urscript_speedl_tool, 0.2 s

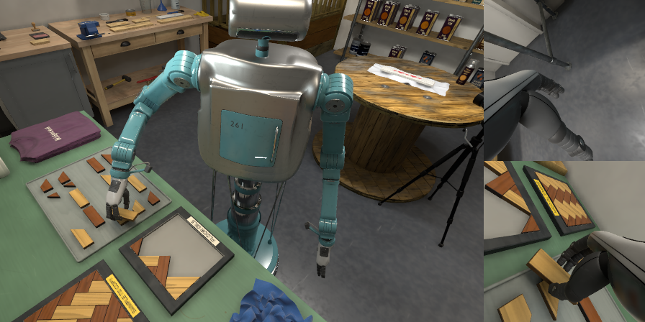R -382 810 607, -1 100 0, -27 0 -96, 32, tips 15 23 124, 24 71 125, 6 70 125. L 434 1105 602, 31 91 28, 20 -35 92, 96, tips 15 12 123, 21 -106 124, 4 -106 125. Base. Camera 1680, 4 66 75, 100 -7 0

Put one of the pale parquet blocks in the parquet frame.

speedl(in_tool([0.250, 0.124, -0.004, -0.01, 0.02, -0.46]), a=5) # right
rq_move(209) # right
set_thumb([0.000, 0.000, 0.000]) # right
set_index([0.000, 0.000, 0.000]) # right
set_middle([0.000, 0.000, 0.000]) # right
speedl(in_tool([0.000, 0.000, 0.000, 0.00, 0.00, 0.00]), a=5) # left
rq_move(0) # left
set_thumb([0.000, 0.000, 0.000]) # left
set_index([0.000, 0.000, 0.000]) # left
set_middle([0.000, 0.000, 0.000]) # left
set_base([0.000, 0.000, 0.00])
